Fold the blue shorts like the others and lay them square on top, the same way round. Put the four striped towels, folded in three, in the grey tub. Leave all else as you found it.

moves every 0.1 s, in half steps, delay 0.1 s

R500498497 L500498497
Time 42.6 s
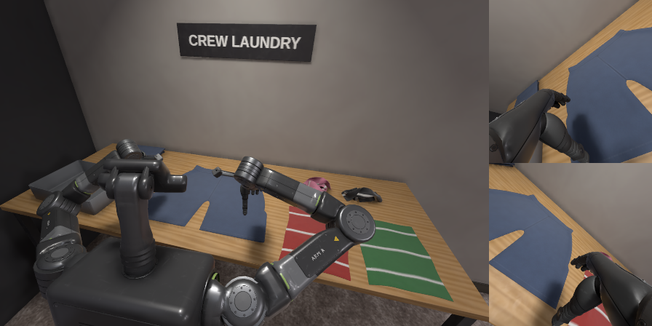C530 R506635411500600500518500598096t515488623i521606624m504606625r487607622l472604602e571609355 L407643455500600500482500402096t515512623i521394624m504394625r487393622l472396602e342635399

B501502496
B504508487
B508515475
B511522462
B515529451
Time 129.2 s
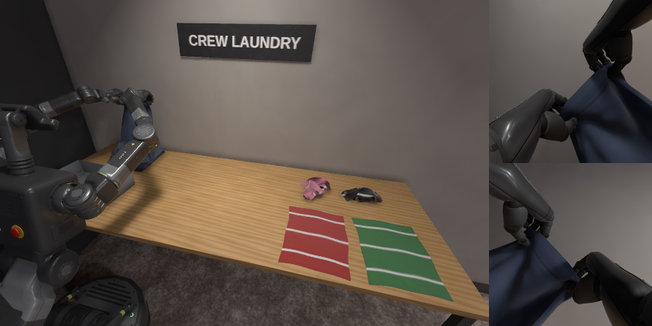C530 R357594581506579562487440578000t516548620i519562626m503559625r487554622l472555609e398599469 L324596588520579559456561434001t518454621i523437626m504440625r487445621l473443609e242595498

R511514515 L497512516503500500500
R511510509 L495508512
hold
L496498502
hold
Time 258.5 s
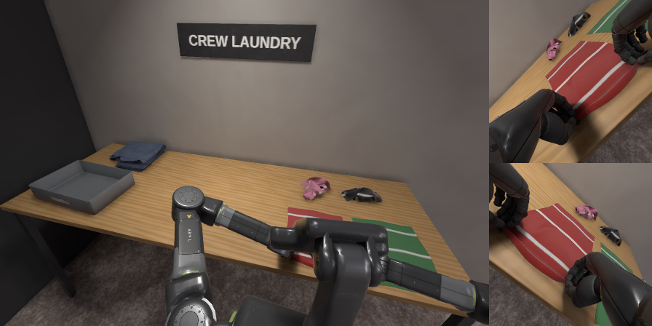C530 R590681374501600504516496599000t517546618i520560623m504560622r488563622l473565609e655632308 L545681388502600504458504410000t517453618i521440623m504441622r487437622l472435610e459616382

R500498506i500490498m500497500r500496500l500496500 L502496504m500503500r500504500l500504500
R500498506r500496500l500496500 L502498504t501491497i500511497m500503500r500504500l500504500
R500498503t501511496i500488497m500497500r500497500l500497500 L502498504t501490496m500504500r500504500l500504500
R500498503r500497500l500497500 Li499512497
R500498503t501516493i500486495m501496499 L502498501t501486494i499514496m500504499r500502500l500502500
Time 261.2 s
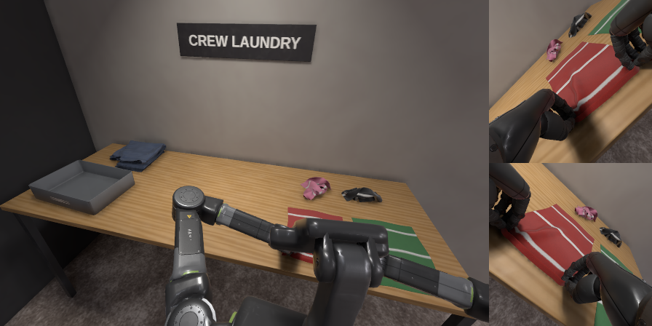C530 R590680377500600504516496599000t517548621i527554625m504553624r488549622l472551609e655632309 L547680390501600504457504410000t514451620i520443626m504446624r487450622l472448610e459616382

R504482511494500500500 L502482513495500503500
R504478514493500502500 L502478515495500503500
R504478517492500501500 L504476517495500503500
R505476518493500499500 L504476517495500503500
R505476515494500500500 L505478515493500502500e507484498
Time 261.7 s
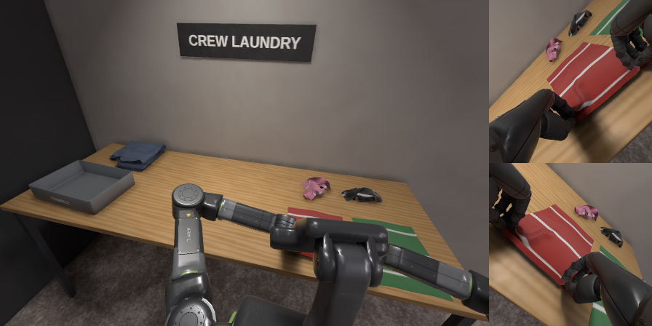C530 R591676380500600498516502599000t517548620i527554625m504553624r488549622l473551609e654629311 L548676393499600499458499409000t514451620i520443626m504446624r487450622l472448610e459614382

R504480511496500502500 L504480514493500502500
R502484510496500502500 L502484510
R502488507497500500500 L500488506499500502500
R502492504497500500500 L499492504499500502500
hold
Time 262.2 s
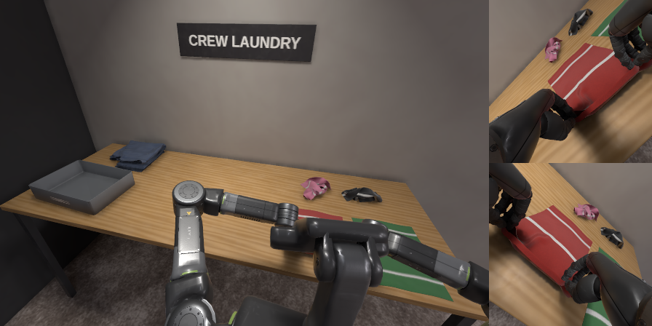C530 R592672383499600494516506599000t517548620i527554625m504553624r488549622l473551609e652627313 L549672397497600494458494410000t514451620i520443626m504446625r487450622l472448610e460611382

hold
Ri492482492
hold
Ri492483492
Rt502523488
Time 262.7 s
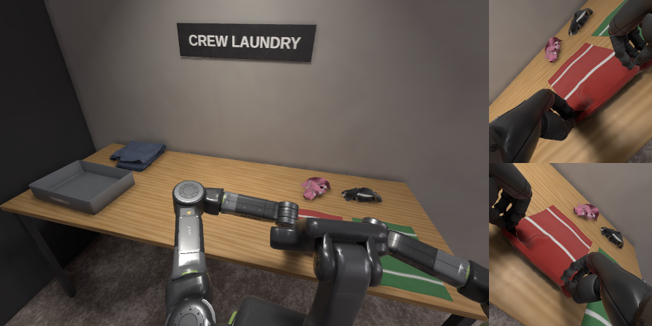C530 R593671384499600493516507599000t517549620i529553625m504553625r488549622l473551609e652626313 L549671397497600494458493410000t514451620i520443626m504446625r487450622l472448610e460611382

R500496500 L499496502
R500492503m501491496 L499492504
R502486510497500500500t502523487r500499500 L501486508497498500500
R504482514494498500500l500499500 L502482513496498502500
R505480518494498500500 L503480518495500503500
R507480522494498500500 L504482522493500505500
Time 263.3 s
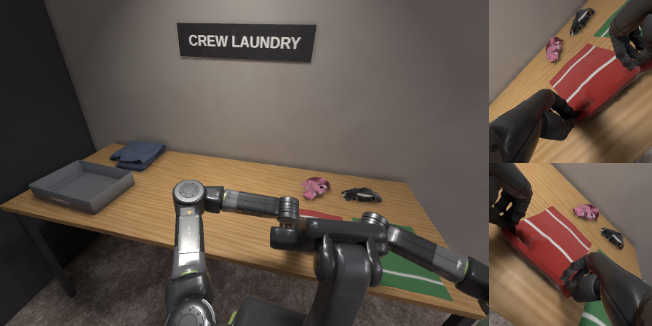C530 R593669386498600491515510598000t518549621i529553625m504553625r488548622l473550609e651625315 L549669399496600492459491409000t514451620i520443626m504446625r487450622l472448610e461610381

R507482525492500501500 L505484525492498503500
R508486528492500501500 L505486525492498503500
R508492528490500502500 L503492527492500503500
R508498528489500501500 L505498528490500505500r500501500
R510504528489500501500 L506506529490500505500
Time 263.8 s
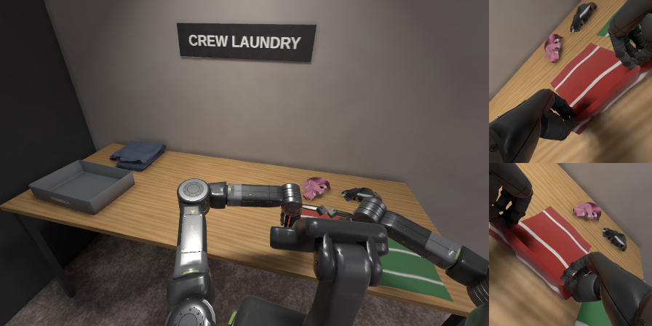C530 R595666393497598483514518597000t518549621i529553625m504553625r488548622l473550609e648623319 L551666406493598484459483410000t514451620i520443626m504446625r487450622l472448610e464609382

R509510529489500501500 L506512529489500506500e527506505
R510516528487500502500e479500524 L506516529488500505500
R509518526489500501500 L506518529488500505500
R509518526489500501500 L506520527490500505500
R507520525490500502500 L504520522493500505500
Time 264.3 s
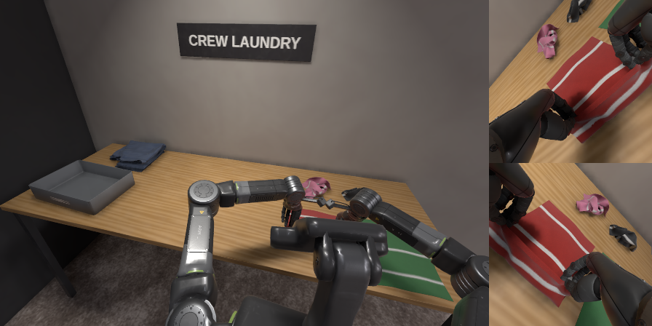C530 R597670400496596472514529595000t518550621i529553625m504554625r488548622l473550609e643623325 L553670413488596473461471413000t514451620i520443626m504446625r487451622l472448610e471611383

R507520522492500501500 L504520522493500505500
R507522519493500499500 L504522522492500503500
R505522518494500500500 L504524520495500503500
R505520515494500500500 L502522515496500502500
R506516511 L501516511
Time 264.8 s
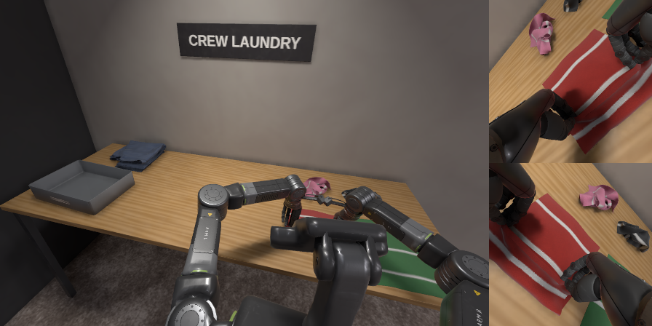C530 R599675406494593465513536592000t518550621i529553625m504554625r488548622l473550609e637626330 L555675419485593467462464415000t514451620i520443626m504446625r487451622l472448610e478616384

R505512507498500499500 L501510508499500502500
R503506503 L499508504
hold
R501500498500500500500
hold
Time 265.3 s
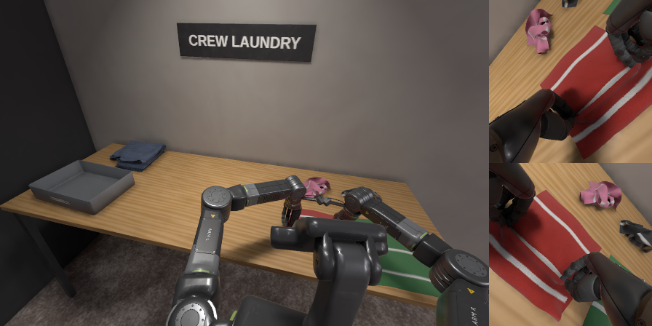C530 R599678408494593463513537592000t518550621i529553625m504554625r488548622l473550609e635627332 L555678421485593466462463415000t514451620i520443626m504446625r487451622l472448610e480618385

hold
R502500501501500498500 L499498504501500498500
R503500505504500498500 L501498508504500498500
R505498510507500498500 L499498510507500498500
R505498510510500498500 L499500510508500497500
R505498507513500498500t500514492i491487494m501494496r500502500l499503500 L501498508512500495500t503486493i500516493m500506497r500498500l500498500
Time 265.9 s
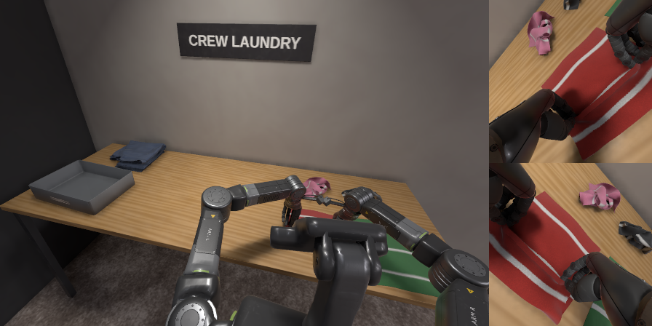C530 R600678409495594465513535593000t518550621i529553625m504554625r488548622l473550609e635627332 L556678422486594468461465415000t514451620i520443626m504446625r487451622l472448610e480618385

R503500503517500499500t498500500i492494498m500499499r500506500l499505500 L499498504517500493500t502501500i500507497m500501499r500494500l500495500
R503498500518500497500t498485503i493505500m500506500r500509500l500511500 L497498503518500492500t501514504i500498499m500494500r500490500l500488500e480492499
R503498500521500497500t499486504i496501499m500503500l500506500 L497500503518500492500t500514504i499500499m501497500r500493500l501495500
R502498501522500496500t500480504i496506499m500508500r500510500l501507500 L499498502519500493500t500519503i500495499m501492500r500492500l500494499
R500502503521500497500t500492502i499503500m500503501r500504500l500504500 L500500503521500491500t500508501i500497500m500497500r500496500
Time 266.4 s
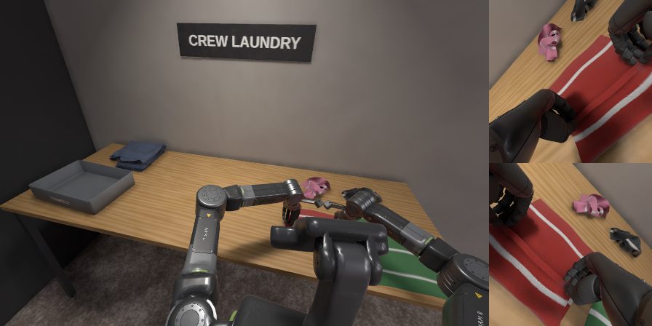C530 R601678411497598479514521597003t515540623i522557625m504557625r488556622l472558609e639627329 L556678425491598481460479411005t515461623i521442625m504442625r487443622l472439610e476617384

R501500508524500497500t500493500i500508500m500507500r500508500l500508500 L502498507522500490500t500507500i500493500m500493500r500492500l500493500
R502500510524500497500t500500499i501502500m500501500r500502500l500504500 L502500510522500490500t500501500i500497500m500497500r500496500
R504500511524500497500t500495499i500506500m500506499r500507500l500508500 L502500513522500490500t500505500i500494500m500494500r500493500l500493500
R505500512521500497500t500499500i500501500m500502500r500502500l500502500 L504500514519500490500t500502500i500497500m500497500r500497500l500496500
R504498517517500499500t500494500i500506500m500506500r500506500l500506500 L504500517515500492500t500505500i500495500m500496500r500495500l500495500
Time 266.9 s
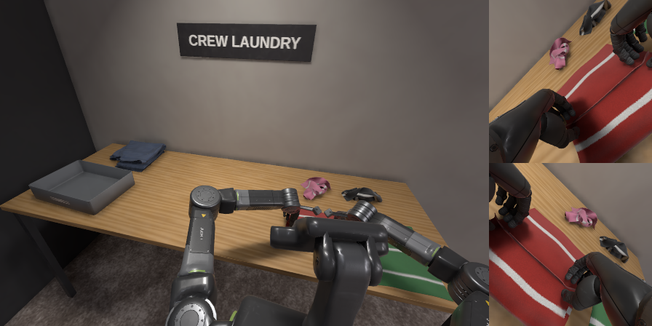C530 R602678415500600500514500599020t515529624i521564625m504564625r488564622l472566609e643630324 L557678428499600500459500409022t515472624i521435625m504434625r487434622l472432609e471617384

R504498520513500498500t500498500i500503500m500502500r500502500l500502500 L504500520512500495500t500503500i500498500r500498500
R507498525510500498500t500495500i500505500m500504500r500504500l500505500 L506498524510500495500t500504500i500497500m500497500r500497500l500497500
R508498528508500499500t500498500i500502500l500502500 L506496527508500497500t500503500i500498500m500497500r500497500l500498500
R508496528508500499500t500497500i500503500m500503500r500503500l500503500 L508494528505500497500l500498500e514500502
R506494527t500497500m500503500r500503500l500502500 L508496528504500498500t500502500i500498500l500498500
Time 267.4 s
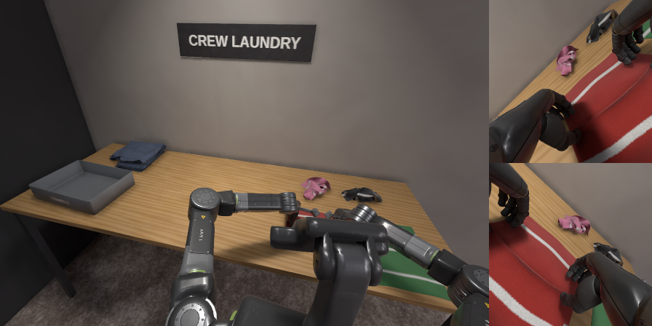C530 R604678421502599511514489598032t515524624i521570625m504570625r488570622l472573609e643632325 L559678434505599510459511410033t515477624i521429625m504429625r487429622l472427609e471620384

R507494525t500498500m500502500r500502500 L507494525
R507490522t500498500i500501500l500501500 L507492522m500499500
R506486521t500499500 L506486521
R506480521l500501500 L506482521r500499500
R504476520497500500500 L505474518497500500500
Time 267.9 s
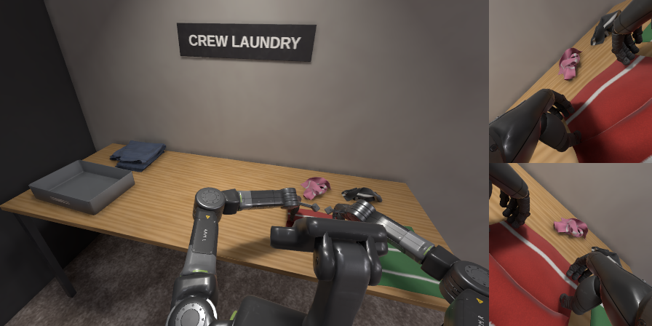C530 R606677428502599513514487598037t515521624i521573625m504573625r488573622l472575609e640631328 L561677441505599512459513410037t515479624i521428625m504427625r487427622l472425609e474620385

R504474517494500500500 L504472517496500502500
R504472514494502500500 L502472515495500503500
R502474510494500500500m500501500r500501500 L504476511495500503500t500501500i500499500l500499500
R502480507494500500500 L503480505496500502500
R502484504 L500484503497500500500
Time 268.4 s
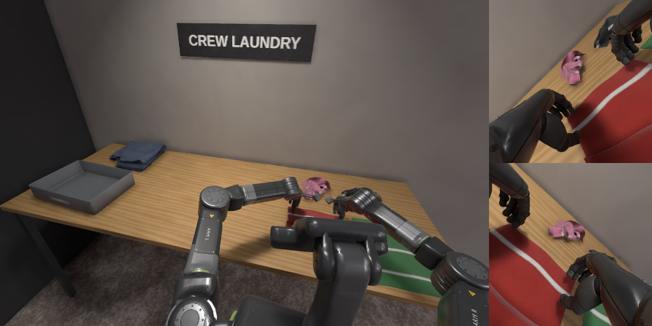C530 R607671432501600509514491599037t515521624i521573625m504573625r488573622l472575609e636628332 L562671446503600508459509409037t515479624i521427625m504427625r487426622l472425609e479618385

hold
R498494499500500500500
L500498497
hold
hold
R503500505 L502498504499500502500
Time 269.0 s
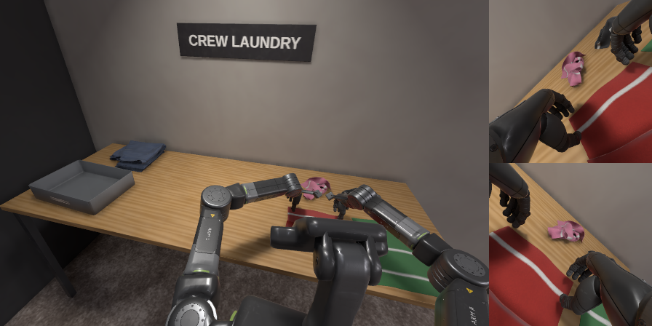C530 R607669433501600507514493599038t515521624i521573625m504573625r488574622l472575609e635627333 L562669446503600507459507409038t515480624i521427625m504427625r487426622l472424609e480617385

R505502512497500500500 L505502512
R507506519 L506506521496500502500
R509508524496500502500 L505510525496498502500
R510512528494500500500 L506512527496500502500
R509516526494500500500 L509516524496500502500
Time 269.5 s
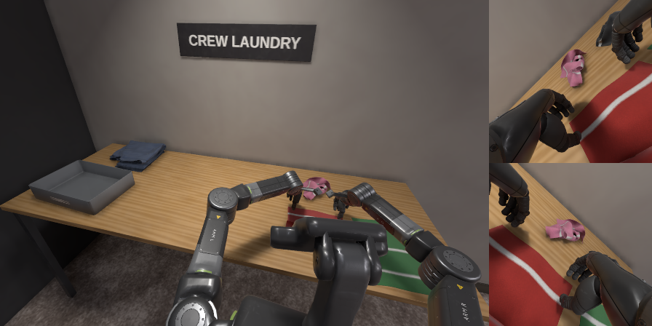C530 R609671438500600504514496599038t515521624i521573625m504573625r488574622l472575609e631628335 L564671451501600504459504409038t515480624i521427625m504427625r487426622l472424609e485619384

R507522517 L505522515
R503526505 L502526507e520514499
R500526500 L499526502500500500500
R498524499 L498524499
R500518497 L500520497
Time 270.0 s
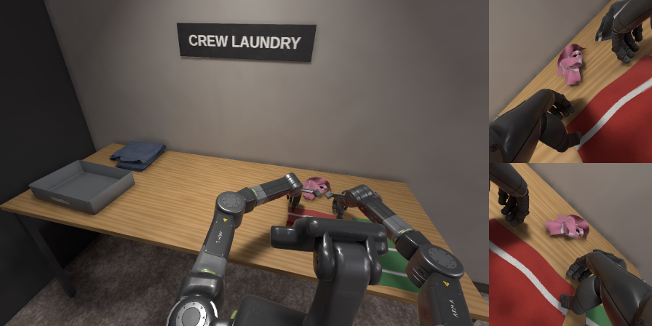C530 R610678441500600502514498599038t515521624i521573625m504573625r488574622l472575609e625630339 L565678454501600501459502409038t515480624i521427625m504427625r487426622l472424609e490623384

R500514497 L500512497
L500506497
R500504497
R498504499 L498504499
Rt500499500
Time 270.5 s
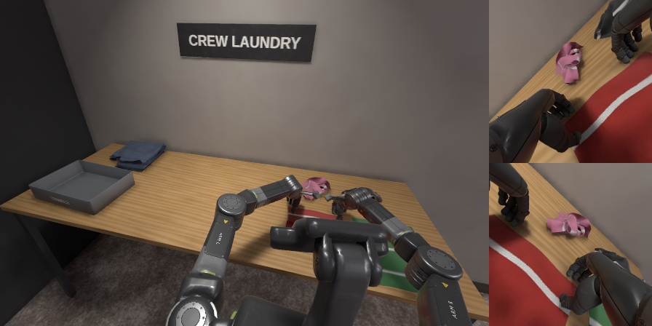C530 R610680441500600502514498599037t515521624i521573625m504573625r488574622l472575609e625632339 L565680454501600502459502409038t514479624i521427625m504427625r487426622l472424609e491625384

hold
Rt501499501
Lt501500501
R498504496t501500500i500499500r500496500l500496500 L497504497r500504500l500504500
R500504494t501507499i500496500m500498500r500493500l500494500 L497504495t501494499i500502500m500501500r500505500l500505500
R499504492t501503500m500496500r500496500l500497500 Lt501498500i500501500m500502500r500502500l500502500
Rt501508499m500498500r500497500l500498500 L497504495t501497500i500504500m500504500r500501500l500501500
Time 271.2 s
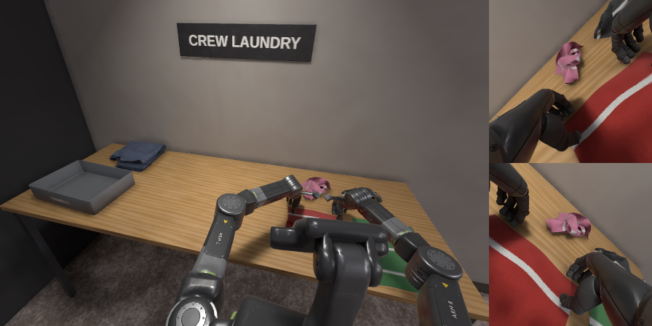C530 R610680441500600502514498599034t515523624i521570625m504572625r488569622l472571609e625632339 L565680454501600501459501409035t514477624i521427625m504428625r487430622l472428609e491625384

R498504493t500500501i500498500m500498500 L495504493t501497500m500504500r500502500l500502500
R498504493t500501500r500497500l500497500 L495504493i500504500m500504500
R498502493t501510498i500493499m500496499r500496500l500496500 L495504493t500497500i500504500m500504500r500504500l500504500
R499504492t503523493i499486496m500492498r500496500l501495500 L497504495
R499502492t504531488i499482494m501490497r500497500 L497504492t500498500i500504500m500504500r500504500l501504500
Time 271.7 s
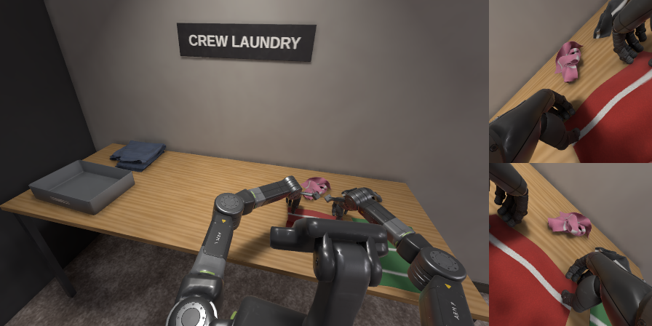C530 R610680440500600502514498599021t515531623i521564625m504568625r488565622l472567609e627632338 L564680453501600501459502409025t515473624i521433625m504434625r487433622l472431609e489624384

R499500492t503525489i499486495m501491497r500497500l500496500 L495504493t501498500i500504500
Rt502517492i500489496m500493498r500496500l500496500 L495502493t501498501i500504500m500504500r500504500l500504500
R498496493i500488496 L495502493i500504500
R498496493t503517492i500486495m500496500r500496500l500497500 L495502493t500498501i500504500m500504500r500504500l500504500
R499498492i499485495m500496500r500497500l500497500 L494502492t500497500i500504500
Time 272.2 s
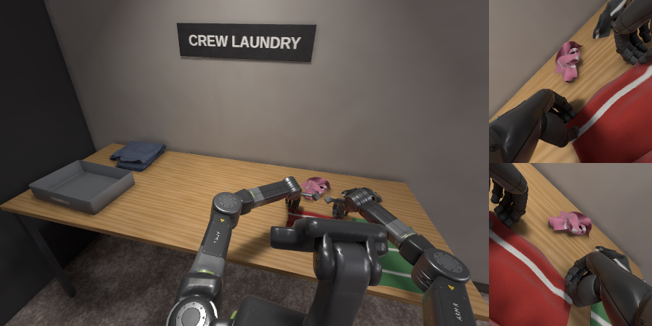C530 R610681438500600502514498599000t516546619i521559624m504558622r488560622l473562609e628632337 L564680452501600501459502409016t515469624i521438625m504439625r487438622l472436609e488624385

R499498492t502518491i499484494m500496499r500497500l500497500 L495502490t500497500i500505500m500504500r500504500l500504500
Ri499483494m500495499r500497500l500497500 Lt500497500
R500498494 L497502495t500498501
Rt503518491i500483494r500498500l500498500 Lt502490497i499506498m500503499r500505500l500505500
Rt503520490i500482493m501495498r500498500l500498500 Lt503478491i499512495m500507497r500506500l500506500
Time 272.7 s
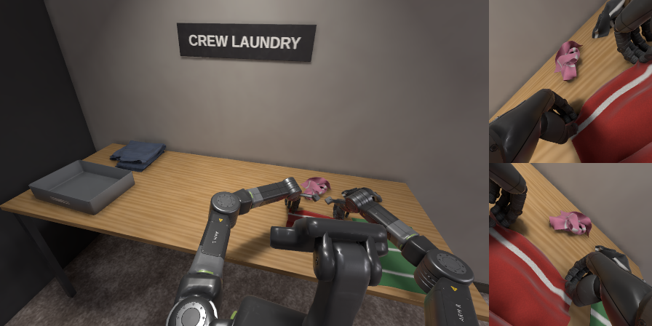C530 R610681437500600502514498599000t516546620i520559624m504556623r488555622l472557609e630632336 L564680451501600502459502409005t515463624i521443625m504443625r487443622l472441609e486624385

Rt503521489i500481493 L497502497t505469484i499518492m500510496
R497498497m500494498
Rr500499500l500499500 Ll500502500
Rt503521489r500498500l500498500 Li497517493m501509496r500502500
Ri495482492m501493497 Lt503473486l500502500
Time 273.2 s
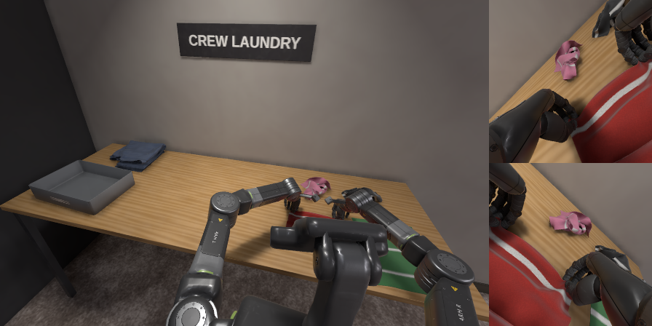C530 R610680437500600502514498599000t516547620i525556625m504555624r488553622l472555609e630632336 L563680451501600502459502409000t516457622i523445625m504448624r487449622l472447609e486624385

hold
Rt503521489i496481492 Li495518492m501507497r500501500
Rr500499500 Lt503473485l501501500
Ri498480492l500499500 Lm501508497r500501500
Rm500492497 Lt503474486i491515494l500501500
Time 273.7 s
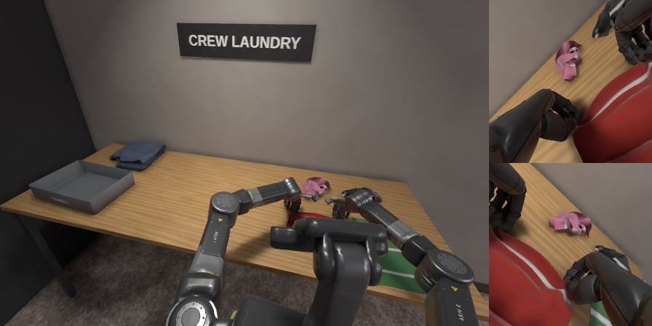C530 R610680437500600502514498599000t515548620i523557625m505555624r488551622l472554609e630632336 L563680451501600502459502409000t517455622i529448625m504448624r487451622l472449609e486624385

R500500497 Lr500501500
Rt506522488i501479491 Lt504474486i493517492l500501500
Rr500499500 Lt506474486i500521490m501508496r500501500l500501500
R501498496i501478491m501492496 L495500496
R497496492l500499500 L497496492502500501500i495520491m500510495r500501500l500501500
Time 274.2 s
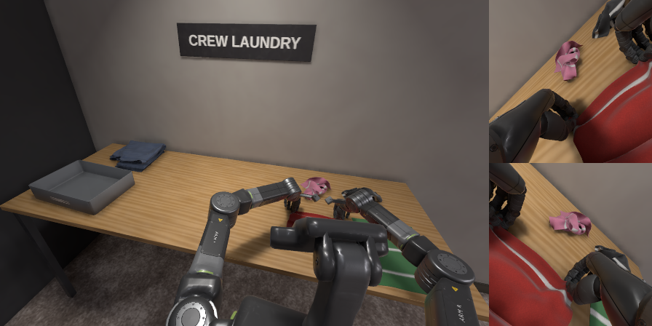C530 R610680437500600502514498599000t514547620i520558626m504556625r488550622l472553609e630632336 L564680450501600502459502409000t515453621i523446626m505447625r487452622l472450609e486623385

R496492489503500500500m501491496 L492492491503500500500
R496486486506500500500t504522488 L492488488504500498500i499521490
R497482482507500498500 L493482483505500497500
R494480479507500498500r500499500 L494480479507500498500t506474486
R496480478507500498500l501499500 L493478478507500498500e480482499
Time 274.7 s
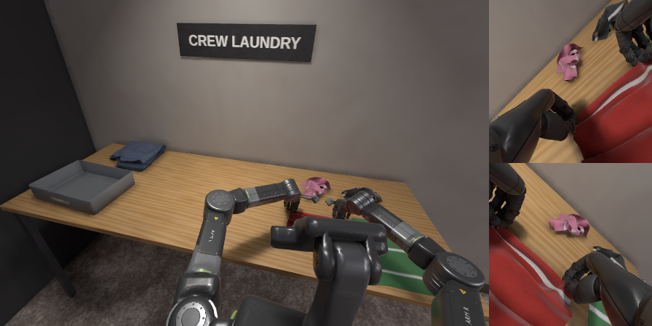C530 R609678434501600506514494599000t516548620i526555626m504555625r488550622l472552609e634631333 L562678448502600505459505409000t513453621i521445626m503448625r487453622l472451609e482622385

R493478478506500500500m500490495 L493478478505500497500e480482499
R494480479506500500500 L493482481505500497500i498522490e483486498
R495484482506500500500 L493486483505500497500
R495488488t503523488 L496488486504500498500
R497492492503500500500 L496492489
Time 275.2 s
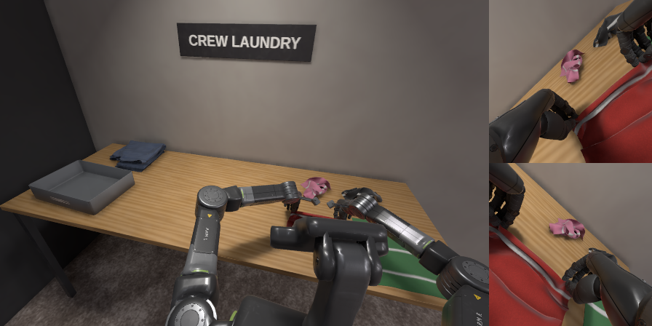C530 R608674430502599511514489598000t516548620i526555626m504555625r488549622l473551609e639629329 L561674443505599510459512410000t514453622i523445626m503447625r487453622l472451609e476617384

R500494494 L497494495
Ri494480491r500499500
Rl500499500
hold
Rt505522487i498478490
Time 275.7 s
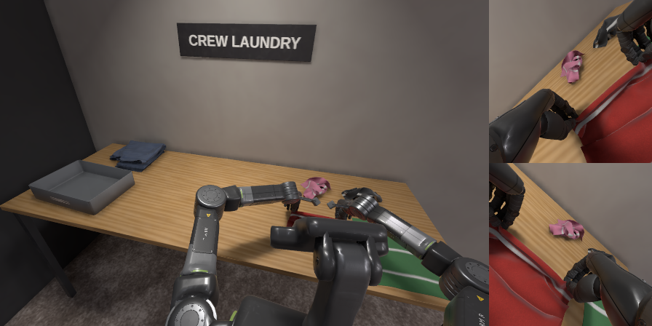C530 R607673429502599512514488598000t513549621i520556626m503555625r488548622l473550609e640629328 L561673442505599511459512410000t514453622i523445626m503447625r487453622l472451609e475617384

hold
hold
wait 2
R498492496 L498492496503500500500
R498486490503500500500 L497486492
R495478485 L496480486504500498500
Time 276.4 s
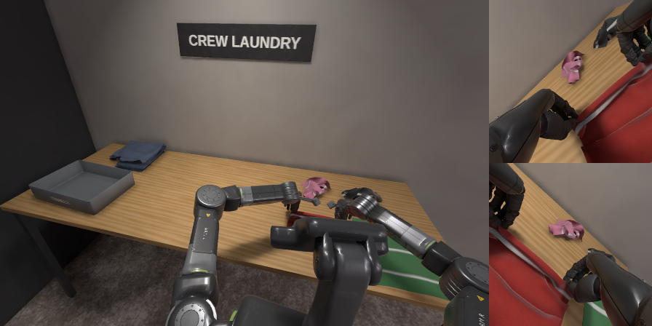C530 R607672429502599512514488598000t514549621i523556626m503555625r488548622l473550609e640629328 L561672442505599512459513410000t514453622i523445626m503447625r487453622l472451609e475617384

R493476481504500498500 L495476482504500498500
R493474478506502500500 L494474479505500497500
R494476473507502498500 L493476475505502497500
R492480472507500498500 L492480472505502497500
R491486471507500498500 L492484472507500498500
